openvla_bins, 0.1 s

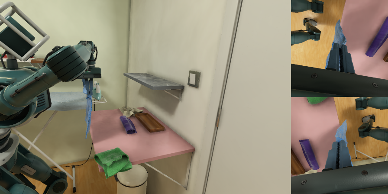R -270 -20 797, -3 96 26, -91 8 -40, 3. L -360 -73 992, -3 96 27, 91 -8 40, 4. Base. Camera 490, 7 -96 -26

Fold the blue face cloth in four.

128 128 128 128 128 128 0 128 128 128 128 128 128 8 128 128 128
